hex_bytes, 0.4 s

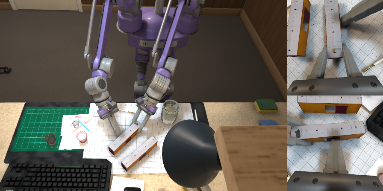R -67 885 478, 40 76 -52, -79 0 -61, 0. L 8 889 512, -40 80 -45, -75 0 66, 34. Camera 916, 4 78 62, 100 -5 0

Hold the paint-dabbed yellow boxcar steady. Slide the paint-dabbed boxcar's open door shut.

7DC7617E0800800800FF38008008008008008009FF
